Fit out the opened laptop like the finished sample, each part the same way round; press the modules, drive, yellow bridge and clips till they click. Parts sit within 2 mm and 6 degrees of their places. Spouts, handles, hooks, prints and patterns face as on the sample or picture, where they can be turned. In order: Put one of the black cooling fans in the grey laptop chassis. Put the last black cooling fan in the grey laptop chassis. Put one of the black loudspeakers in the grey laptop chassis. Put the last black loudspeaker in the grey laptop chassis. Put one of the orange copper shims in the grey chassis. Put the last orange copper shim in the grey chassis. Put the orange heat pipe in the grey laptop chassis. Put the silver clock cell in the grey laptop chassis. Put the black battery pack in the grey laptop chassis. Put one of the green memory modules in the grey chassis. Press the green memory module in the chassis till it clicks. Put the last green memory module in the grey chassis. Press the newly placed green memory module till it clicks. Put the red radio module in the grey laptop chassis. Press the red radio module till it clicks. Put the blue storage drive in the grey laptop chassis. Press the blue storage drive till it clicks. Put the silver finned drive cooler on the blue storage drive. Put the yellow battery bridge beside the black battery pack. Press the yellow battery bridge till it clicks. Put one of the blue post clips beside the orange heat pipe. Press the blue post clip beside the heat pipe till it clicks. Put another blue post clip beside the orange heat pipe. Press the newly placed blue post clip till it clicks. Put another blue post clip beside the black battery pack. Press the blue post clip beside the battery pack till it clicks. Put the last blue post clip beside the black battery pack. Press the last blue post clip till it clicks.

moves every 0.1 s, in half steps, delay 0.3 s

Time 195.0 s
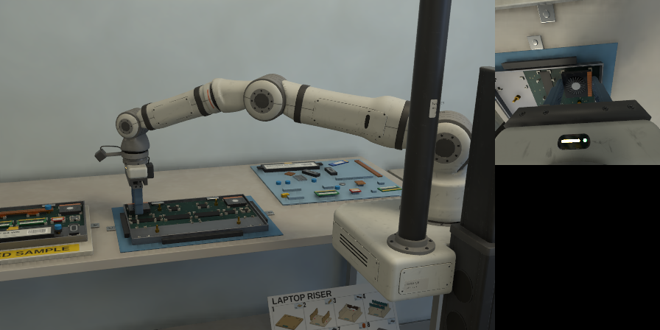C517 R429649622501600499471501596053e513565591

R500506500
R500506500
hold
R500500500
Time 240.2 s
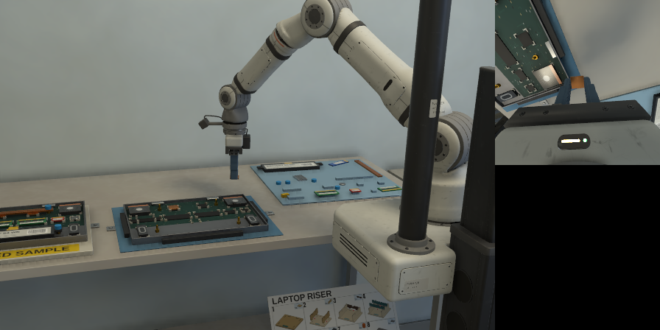C517 R490638657500600500497500600025e546520610

R444520433498478502500
R459532450500484500500
R476538471500490500500
R489536487
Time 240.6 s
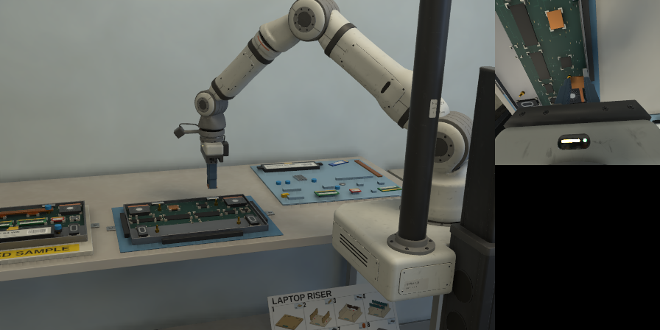C517 R475639639500600500477500597025e538521601

R496524496
R500514500
hold
hold
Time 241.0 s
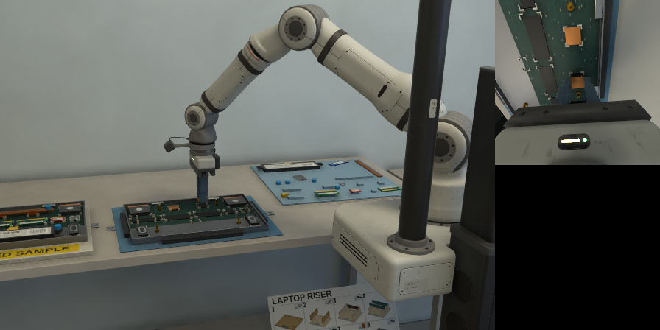C517 R471646634500600500471500596025e533526599

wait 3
R500500500
R500502500
R500504498
R500504498
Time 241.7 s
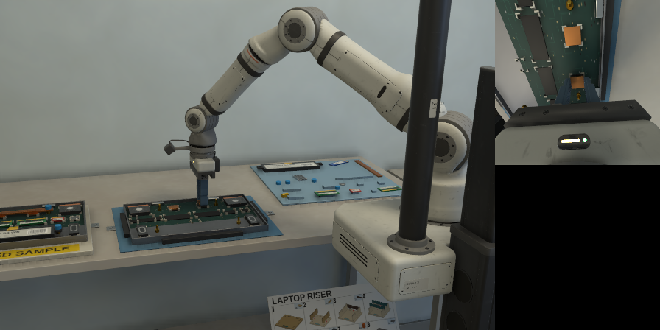C517 R471648634500600500472500596025e532527599

R502504500
R502506500
hold
hold
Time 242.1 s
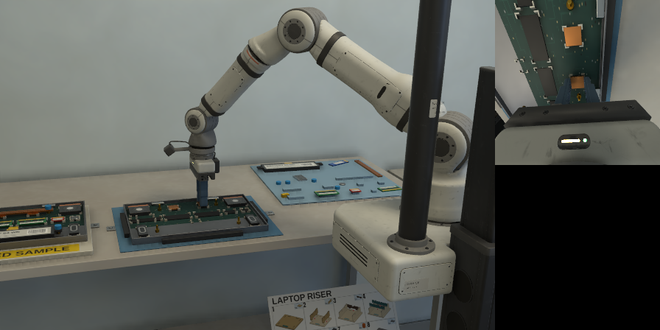C517 R471649634500600500472500596025e532528599

hold
R500500500
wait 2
R500500500500500500510
R500500500500500500505
hold
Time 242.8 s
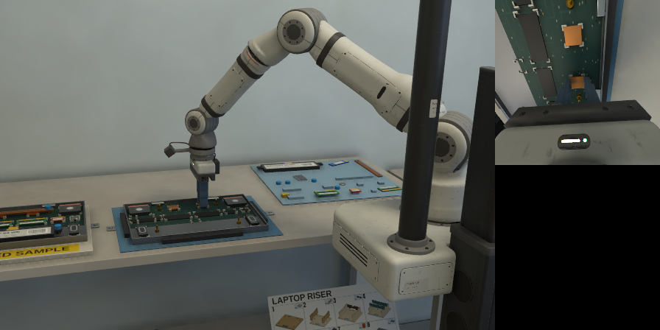C517 R471649634500600500472500596025e531528599

hold
hold
hold
R500496500
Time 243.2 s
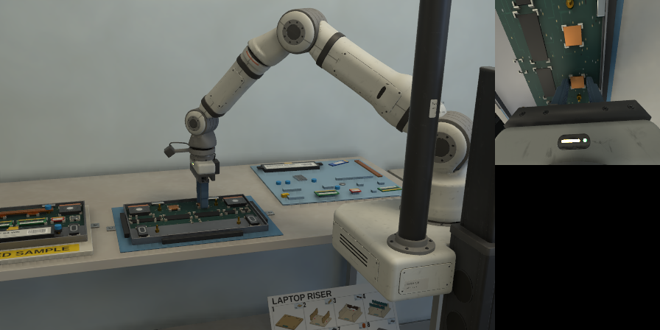C517 R471649634500600500472500596031e531528599

R500490500
R504474502
R510456505500504500500
R529450520500510500494
R554460537500518500500
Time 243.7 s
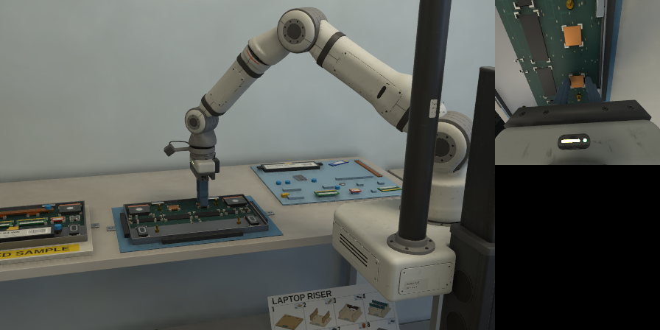C517 R471648634500600500472500596030e532528599

R577476556500526500500
R596490568500534500500
R609498576500538500500
R613500578500538500500
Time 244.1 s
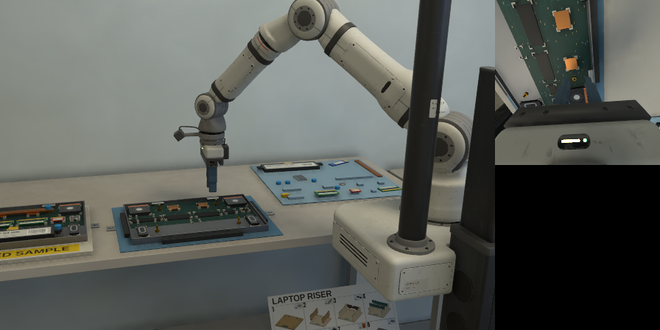C517 R479639640500600500481500598025e538521600

R611500580500538500500
R611500580500538498500
R611500580500538498500
R613498578500538500500
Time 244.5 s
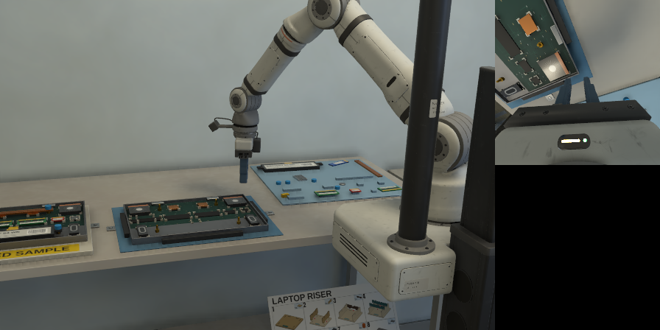C517 R499638654499600500505500600024e549515608

R613500578500538500500
R613500578500538498500
R611500580500538498500
R611500580502538498500
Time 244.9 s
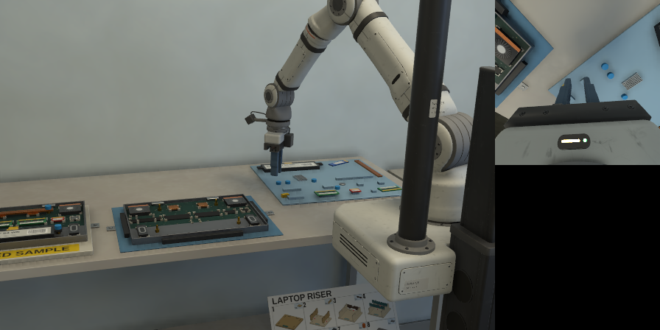C517 R525638673499600499536501593024e562513617

R611498580502538500500
R611498578500538500500
R611500578500538500500
R611500578500538498500
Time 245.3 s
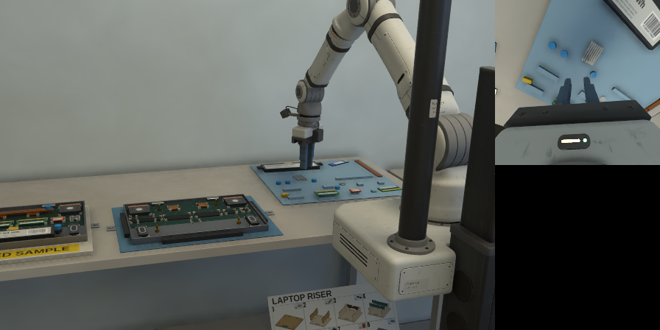C517 R546638687499600500558501582024e574515626

R611500578500540498500
R611500580500540500500
R609506578500538500500
R605514574502534498500
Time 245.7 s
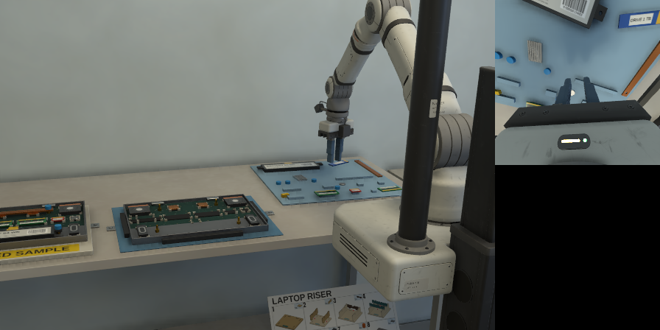C517 R572638706499600499580501559024e587520635

R590524563502530498500
R567530546500522500500
R540528528500514500500
R517518511
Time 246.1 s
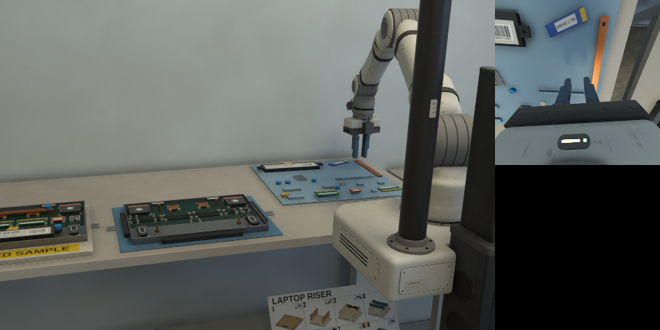C517 R592640721499600499592501538024e599529643

R504508502
hold
hold
hold
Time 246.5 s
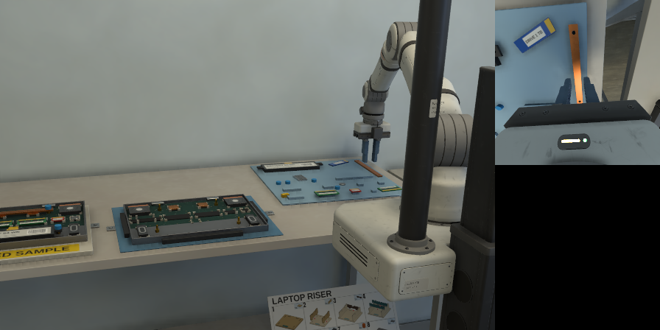C517 R602646728499600499596501527024e604538648

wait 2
R500502500
R500504500
R500514500502502500500
R500522500
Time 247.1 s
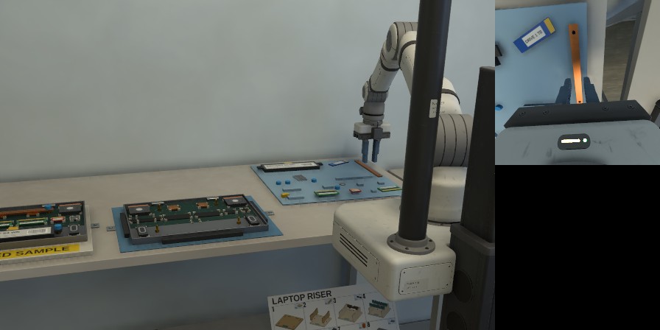C517 R602646727499600500596501528024e604538648

R500526500
R500524500
R500518500
R500510500
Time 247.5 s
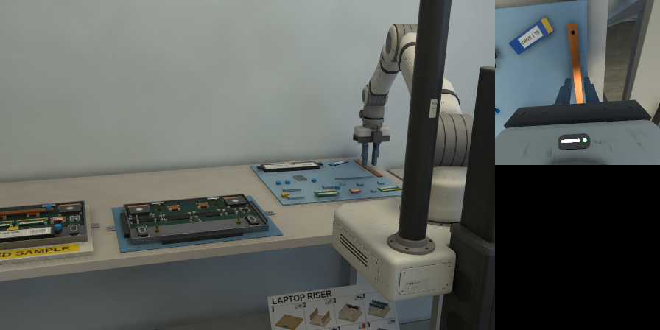C517 R602649728499600500596500527024e604539649

hold
R500502498500500500485
hold
hold
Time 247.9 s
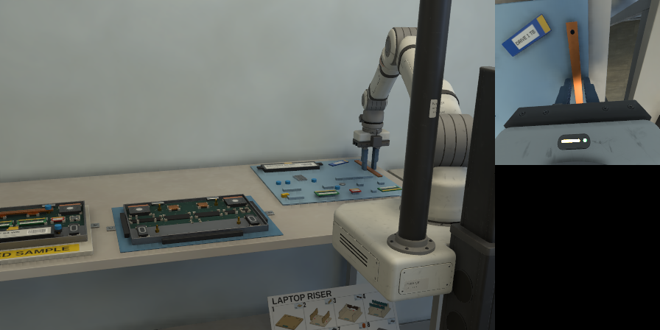C517 R602652728499600501596500527024e604541650

hold
hold
hold
R498494500
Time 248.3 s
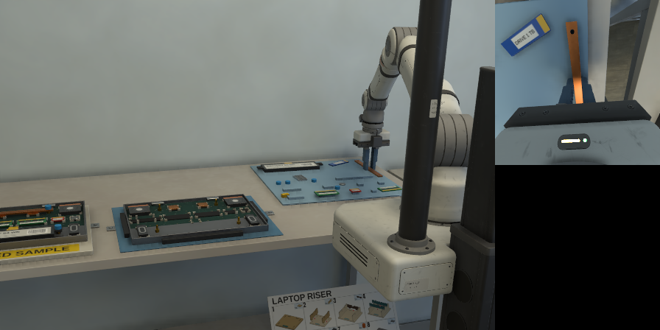C517 R603652728500600501596500527015e604541650

R498484498
R492460494500496500500
R483442487500494500500
R460438472500488500500
R439446457500480500500
R419466445500474500500
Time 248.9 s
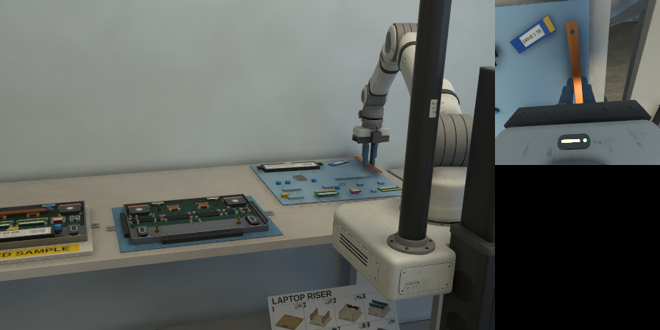C517 R602649727499600500596500528015e604539648

R410484437498470500500
R406496435498470500500
R406498435500470500500
R404500434500468500500
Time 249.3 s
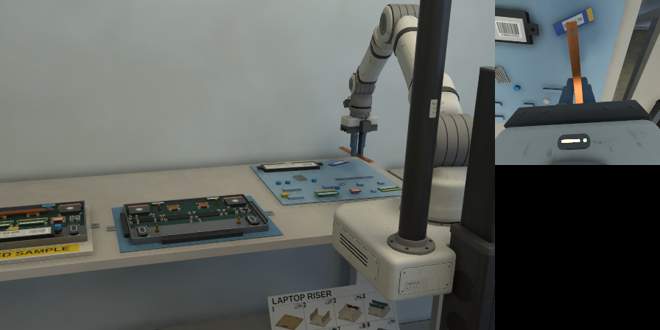C517 R588638717500600501590500543015e597527641

R404500434498468500500
R404500436498470500500
R406498435500470502500
R406498433500468502500
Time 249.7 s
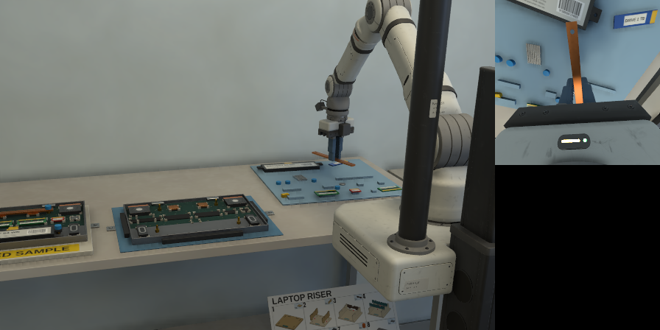C517 R567638703500600500578500562015e587519634

R406498433500468500500
R404500436500470500500
R404500436498470500500
R406500435498470502500
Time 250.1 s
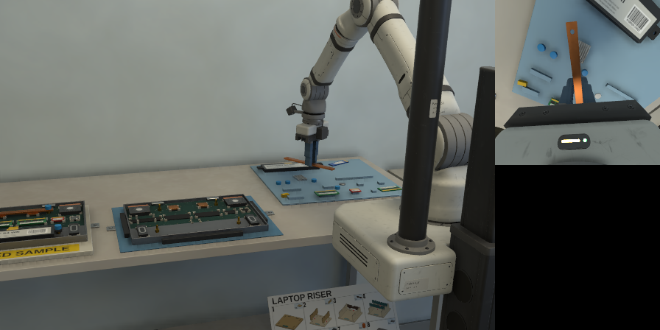C517 R547637689500600500562500579015e576515627

R406500435500470502500
R406498435500470500500
R404498436500468500500
R404500436500468502500
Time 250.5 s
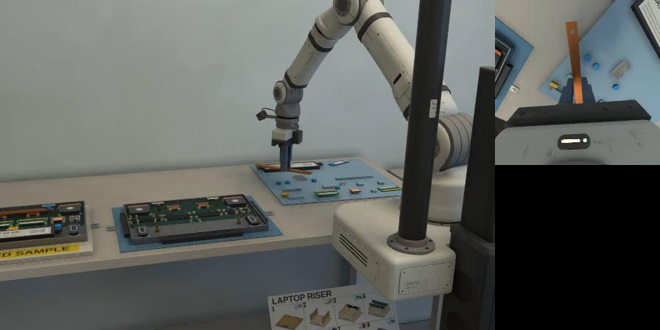C517 R527638676499600500543500590015e566514620

R406500435500470502500
R406498433498470500500
R406498433498470500500
R406500435500468502500
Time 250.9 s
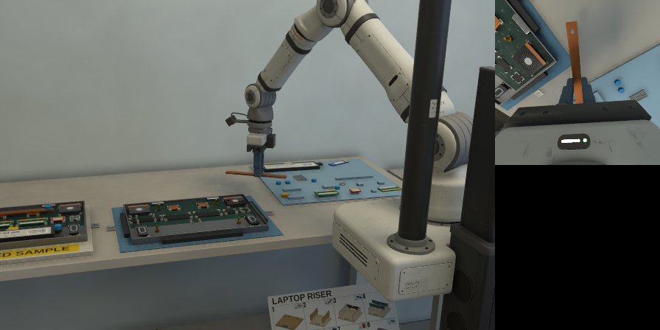C517 R507638662499600500521500598015e555515613

R406500435500468502500
R404500436500470502500
R406502437500470500500
R416510443500474500500
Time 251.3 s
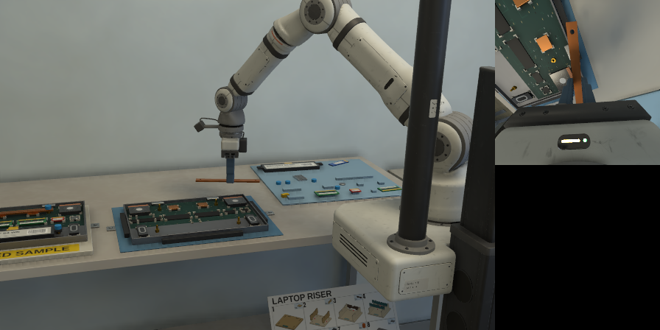C517 R489638650500600500501500600015e545518605

R431520452500478502500
R454528469500484502500
R475530483
R490524493498496500500
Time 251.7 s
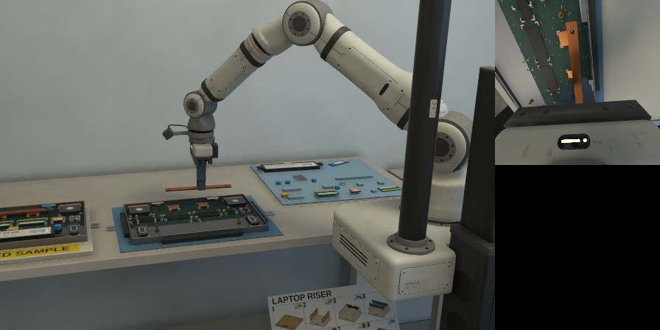C517 R468639635500600500478500598015e535524599

R498514498
hold
hold
hold
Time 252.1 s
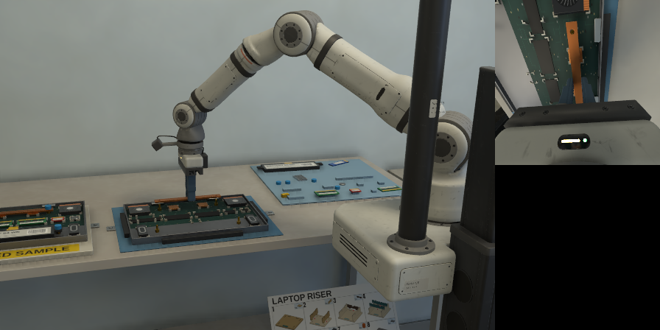C517 R463645631500600499472501596015e529529597

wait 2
R500500500
R500502500
R500504500
hold
R500502500
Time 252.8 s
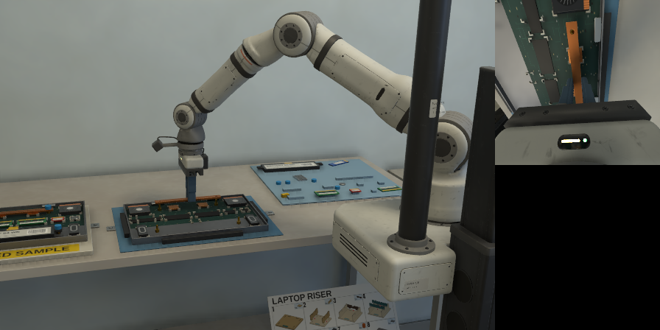C517 R463645632499600499472501596015e529530597

R500502500
R500506500
R500510500
R500512500
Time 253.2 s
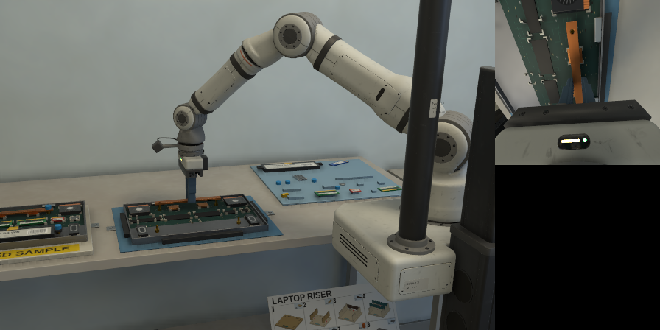C517 R463646632499600499472501596015e529530597

R500512500
hold
R502504500
hold
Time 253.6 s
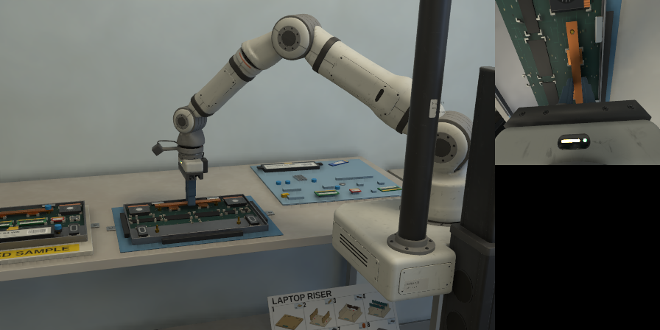C517 R463648632499600499472501596015e528531598

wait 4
R500500498500500500510
R500500498500500500505
hold
R500500500
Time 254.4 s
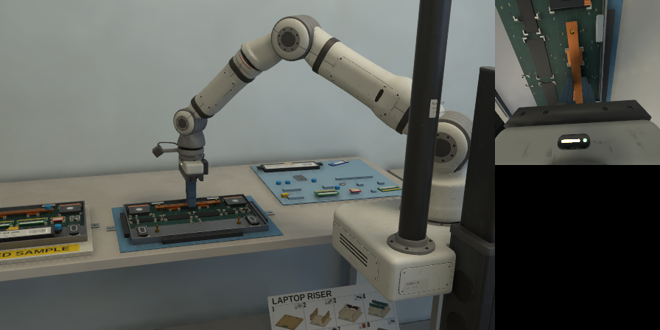C517 R463649632499600499472501596015e528532598

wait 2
R500496500
R500490500
R504476502502502500500
R510460505500504500500
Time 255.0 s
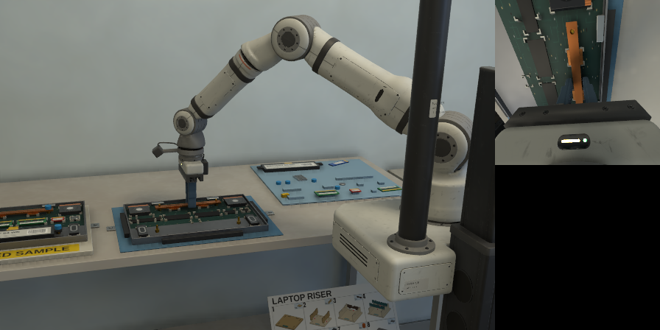C517 R463649632499600499472501596020e528532598

R529454514500508500508
R554460527500514500500
R578472539500522500500
R599486550500528500500
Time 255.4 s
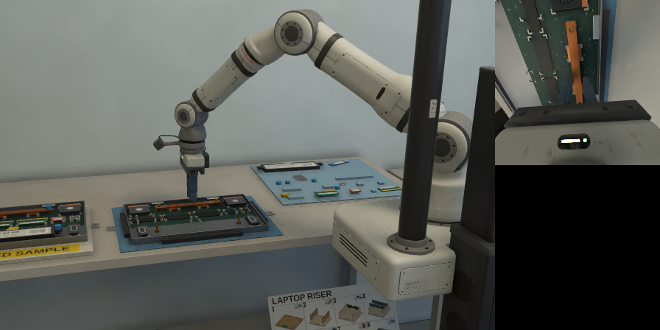C517 R464643632499600499474501596020e530529597

R611496556500530500500
R616500557500532498500
R618500559500532498500
R618500559500532498500
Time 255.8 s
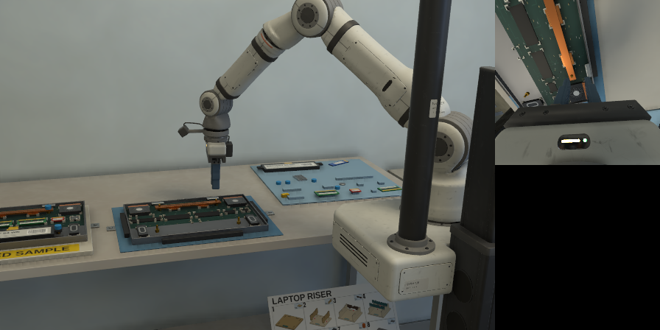C517 R482638641499600499490500600028e540519601

R616500559500532500500
R616500559500532500500
R616500559502532498500
R618500559502532498500
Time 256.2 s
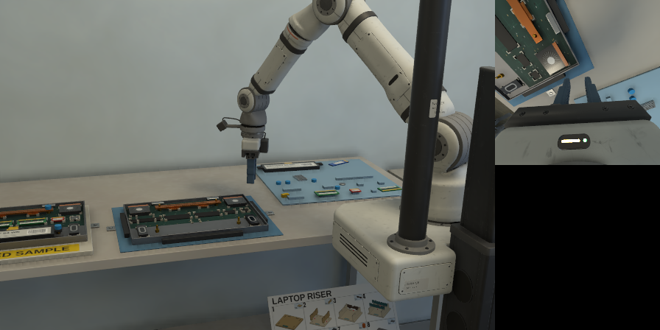C517 R507638654499600499514501599028e552513608

R616500557500532498500
R616500557500532498500
R616500559500532500500
R618500559500532500500
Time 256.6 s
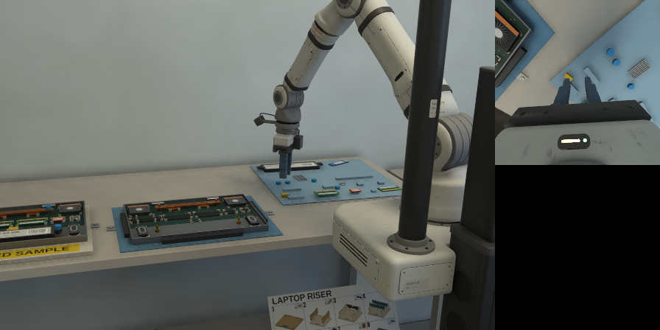C517 R532638667499600500537500593028e565509614

R614506557500532498500
R605514554502530498500
R589522545502524498500
R564526532500518500500
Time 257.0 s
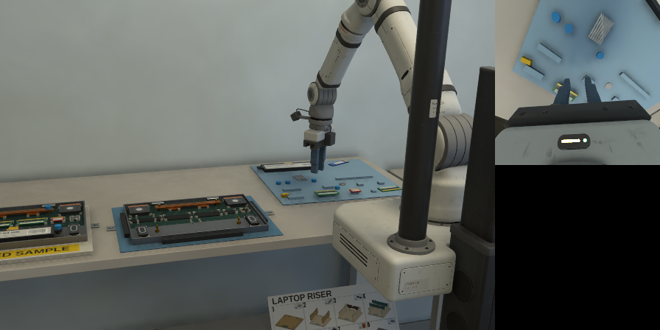C517 R557638679499600500558501581028e578509621

R537526520500512500500
R517516509
R504508502
hold
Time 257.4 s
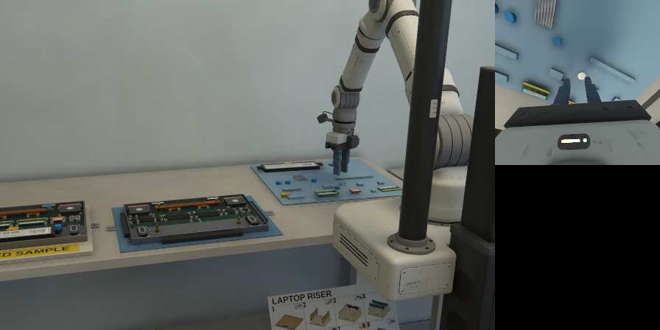C517 R573643688499600500571501571028e587513628

hold
hold
hold
hold
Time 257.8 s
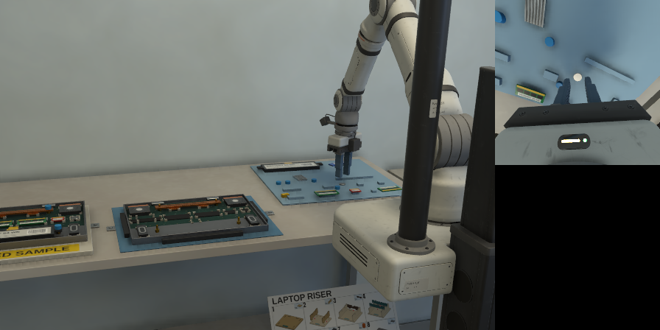C517 R574645689499600500571500570028e588514630

R502502500
R502506500
R502514498
R500520500498498498500
R500524500
R500526500
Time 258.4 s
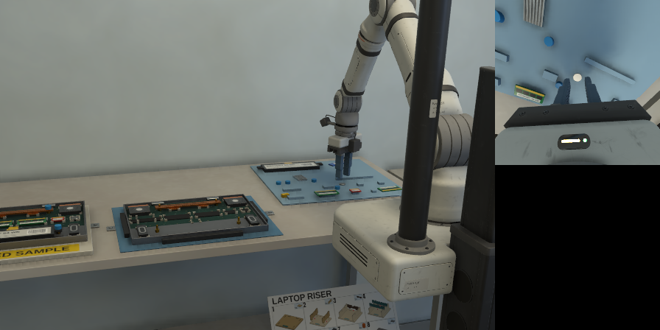C517 R574646689499600500571500570028e588515630

R500518500
R500508500
hold
hold
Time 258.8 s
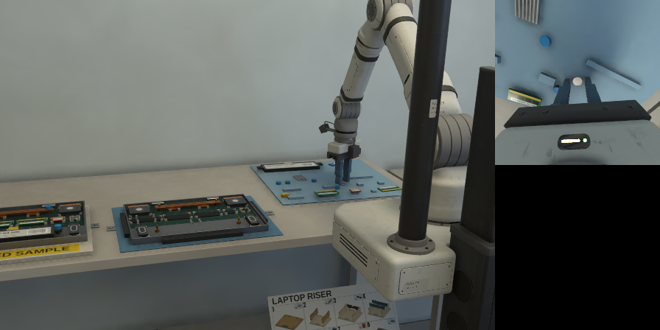C517 R575651688500600499571500571028e587518633

R500500500500500500485
hold
hold
hold
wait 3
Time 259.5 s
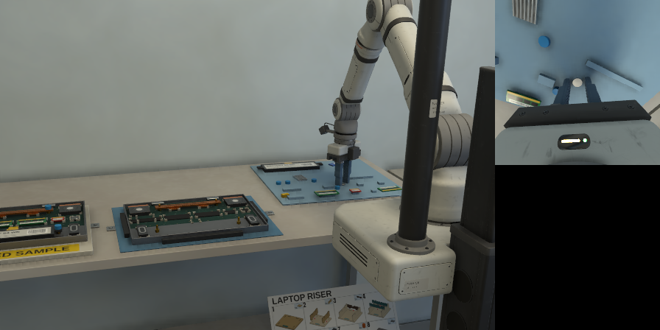C517 R574652689500600499571500571028e587518634

hold
R500494500500500500493
R500484498500500500504
R496464494
R487448489500498500500
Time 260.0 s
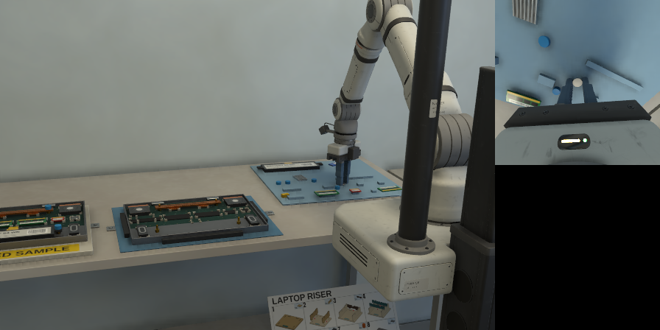C517 R574652689500600499571500571019e587518634

R468442474500494500500
R451450459500490500500
R433466446500486500500
R422484436500482500500
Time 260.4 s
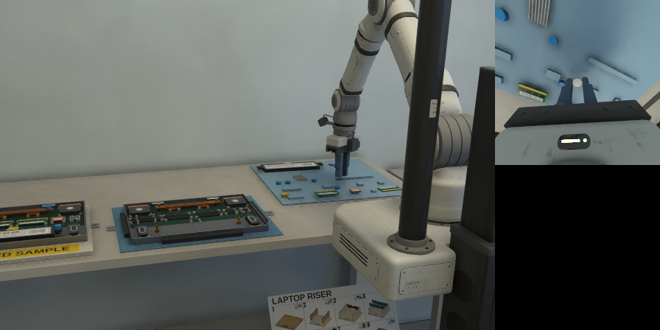C517 R573643687500600499570500571019e587514630

R418496431500482500500
R416498431498482502500
R416500431498482502500
R416500431500482502500
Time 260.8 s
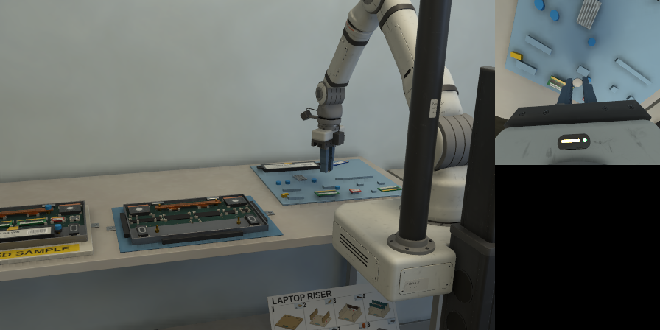C517 R558637675501600500562500579019e581507621

R416500429500482500500
R416500429500482500500
R416500431498482500500
R418500431498482500500
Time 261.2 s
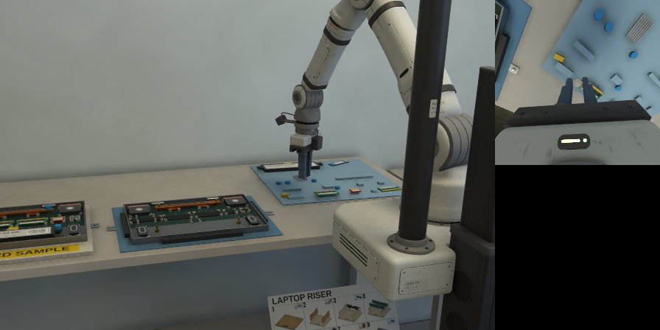C517 R540637660500600500551500586019e572505613

R418500431500482502500
R416500431500482502500
R418502433500482500500
R420508437498484500500
